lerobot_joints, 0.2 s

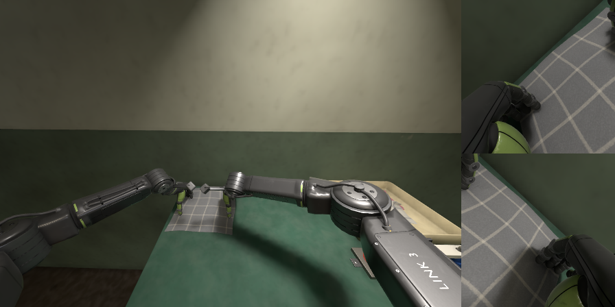R joints 92 8 -105 72 -118 57 -112, 611 37 814, 1 2 -100, 99 16 1, 82, tips 14 -3 124, 21 93 125, 3 97 125, -12 94 121, -27 91 109. L joints 78 44 -82 85 60 -57 39, 618 221 814, 1 -2 -100, -99 14 -1, 85, tips 14 4 124, 21 -94 125, 4 -98 125, -13 -94 121, -28 -95 107. Torso joints 305. Base. Camera 114 5 1306, 90 3 -44, 4 -100 0
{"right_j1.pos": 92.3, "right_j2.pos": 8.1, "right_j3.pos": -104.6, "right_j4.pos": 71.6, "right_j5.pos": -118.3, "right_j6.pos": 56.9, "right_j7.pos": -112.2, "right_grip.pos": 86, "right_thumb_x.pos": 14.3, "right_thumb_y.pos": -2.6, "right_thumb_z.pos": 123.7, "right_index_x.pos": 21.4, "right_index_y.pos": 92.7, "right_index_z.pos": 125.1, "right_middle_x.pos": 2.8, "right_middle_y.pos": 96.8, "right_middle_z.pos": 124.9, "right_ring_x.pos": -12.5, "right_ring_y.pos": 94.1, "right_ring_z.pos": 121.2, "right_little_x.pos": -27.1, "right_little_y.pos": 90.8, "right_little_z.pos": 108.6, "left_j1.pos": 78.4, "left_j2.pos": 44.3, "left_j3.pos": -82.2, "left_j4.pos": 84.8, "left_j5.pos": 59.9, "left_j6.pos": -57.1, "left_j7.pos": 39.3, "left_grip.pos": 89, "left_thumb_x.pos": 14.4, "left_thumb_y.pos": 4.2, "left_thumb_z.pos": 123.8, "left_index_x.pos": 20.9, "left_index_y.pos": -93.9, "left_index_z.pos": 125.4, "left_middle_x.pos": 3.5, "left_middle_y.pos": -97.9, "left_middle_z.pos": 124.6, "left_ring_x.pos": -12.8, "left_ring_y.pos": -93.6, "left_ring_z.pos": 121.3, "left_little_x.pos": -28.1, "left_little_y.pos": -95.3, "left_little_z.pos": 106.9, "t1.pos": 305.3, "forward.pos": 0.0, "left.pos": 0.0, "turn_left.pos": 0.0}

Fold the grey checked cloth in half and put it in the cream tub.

{"right_j1.pos": 91.9, "right_j2.pos": 8.0, "right_j3.pos": -104.6, "right_j4.pos": 71.4, "right_j5.pos": -117.9, "right_j6.pos": 56.6, "right_j7.pos": -112.5, "right_grip.pos": 73, "right_thumb_x.pos": 15.3, "right_thumb_y.pos": 5.4, "right_thumb_z.pos": 123.7, "right_index_x.pos": 21.4, "right_index_y.pos": 86.7, "right_index_z.pos": 125.1, "right_middle_x.pos": 3.8, "right_middle_y.pos": 90.8, "right_middle_z.pos": 124.9, "right_ring_x.pos": -12.5, "right_ring_y.pos": 88.1, "right_ring_z.pos": 121.2, "right_little_x.pos": -27.1, "right_little_y.pos": 85.8, "right_little_z.pos": 109.6, "left_j1.pos": 78.1, "left_j2.pos": 44.2, "left_j3.pos": -82.3, "left_j4.pos": 84.4, "left_j5.pos": 60.4, "left_j6.pos": -56.9, "left_j7.pos": 38.8, "left_grip.pos": 69, "left_thumb_x.pos": 15.2, "left_thumb_y.pos": -2.1, "left_thumb_z.pos": 124.9, "left_index_x.pos": 20.9, "left_index_y.pos": -88.9, "left_index_z.pos": 125.4, "left_middle_x.pos": 4.5, "left_middle_y.pos": -93.0, "left_middle_z.pos": 124.9, "left_ring_x.pos": -12.8, "left_ring_y.pos": -87.6, "left_ring_z.pos": 121.3, "left_little_x.pos": -27.1, "left_little_y.pos": -91.3, "left_little_z.pos": 108.9, "t1.pos": 305.0, "forward.pos": -0.1, "left.pos": -0.1, "turn_left.pos": 0.0}
